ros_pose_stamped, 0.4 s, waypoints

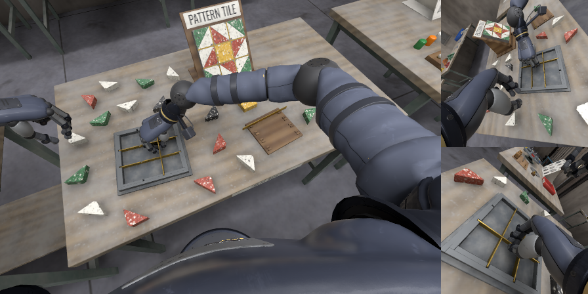R 469 103 25, -1 8 -100, -11 99 8, 0, tips 15 39 125, 24 54 125, 6 53 126, -10 42 57, -22 41 52. L 460 300 189, 0 0 -100, -50 86 0, 12, tips 16 -34 124, 24 -60 126, 7 -60 125, -10 -40 66, -21 -39 60. Base. Camera 113 -16 610, 47 -12 -88, -24 -97 0
right_pose: {position: {x: 0.4695, y: 0.1030, z: 0.0248}, orientation: {x: 0.056, y: -0.998, z: -0.042, w: 0.000}}
right_gripper: {position: 0.0000}
right_thumb: {thumb_x: 0.0154, thumb_y: 0.0394, thumb_z: 0.1247}
right_index: {index_x: 0.0236, index_y: 0.0543, index_z: 0.1255}
right_middle: {middle_x: 0.0064, middle_y: 0.0532, middle_z: 0.1257}
right_ring: {ring_x: -0.0101, ring_y: 0.0422, ring_z: 0.0572}
right_little: {little_x: -0.0216, little_y: 0.0409, little_z: 0.0517}
left_pose: {position: {x: 0.4600, y: 0.3004, z: 0.1893}, orientation: {x: 0.260, y: -0.966, z: 0.001, w: 0.001}}
left_gripper: {position: 0.0115}
left_thumb: {thumb_x: 0.0156, thumb_y: -0.0338, thumb_z: 0.1242}
left_index: {index_x: 0.0241, index_y: -0.0603, index_z: 0.1255}
left_middle: {middle_x: 0.0066, middle_y: -0.0604, middle_z: 0.1252}
left_ring: {ring_x: -0.0096, ring_y: -0.0399, ring_z: 0.0660}
left_little: {little_x: -0.0213, little_y: -0.0394, little_z: 0.0596}
base: {forward: 0.0000, left: 0.0000, turn_left: 0.000}

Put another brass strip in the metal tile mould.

right_pose: {position: {x: 0.4696, y: 0.1029, z: 0.0241}, orientation: {x: 0.056, y: -0.998, z: -0.041, w: 0.000}}
right_gripper: {position: 0.0082}
right_thumb: {thumb_x: 0.0153, thumb_y: 0.0347, thumb_z: 0.1250}
right_index: {index_x: 0.0236, index_y: 0.0596, index_z: 0.1257}
right_middle: {middle_x: 0.0067, middle_y: 0.0586, middle_z: 0.1261}
right_ring: {ring_x: -0.0100, ring_y: 0.0410, ring_z: 0.0583}
right_little: {little_x: -0.0204, little_y: 0.0405, little_z: 0.0532}
left_pose: {position: {x: 0.4597, y: 0.3001, z: 0.1885}, orientation: {x: 0.260, y: -0.966, z: 0.001, w: 0.001}}
left_thumb: {thumb_x: 0.0154, thumb_y: -0.0333, thumb_z: 0.1242}
left_middle: {middle_x: 0.0065, middle_y: -0.0609, middle_z: 0.1260}
left_little: {little_x: -0.0211, little_y: -0.0394, little_z: 0.0596}
base: {forward: -0.0003, left: 0.0000, turn_left: 0.000}
